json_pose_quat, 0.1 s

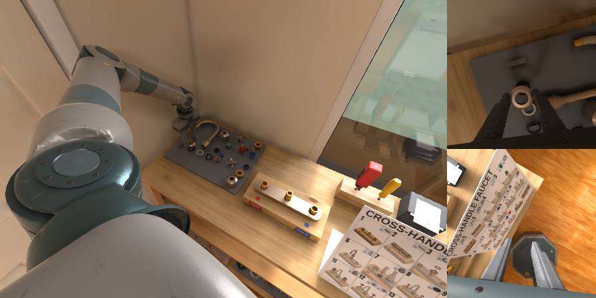R 463 -275 407, 0 0 -100, -82 -58 0, 40. L 467 692 72, 0 0 -100, 99 16 0, 47. Base. Head 47 48. Camera 108 60 816, 45 49 -75, 73 -68 0
{"right": {"position": [0.463, -0.275, 0.407], "rotation": [0.001, -0.888, 0.460, -0.002], "gripper": 0.040}, "left": {"position": [0.467, 0.692, 0.072], "rotation": [0.002, -0.649, -0.761, -0.001], "gripper": 0.047}, "base": [0.000, 0.000, 0.000], "head": [0.825, 0.840]}

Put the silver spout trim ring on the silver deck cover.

{"right": {"rotation": [0.002, -0.888, 0.460, -0.002]}, "left": {"position": [0.482, 0.618, 0.083], "rotation": [-0.002, -0.692, -0.722, 0.000], "gripper": 0.039}}
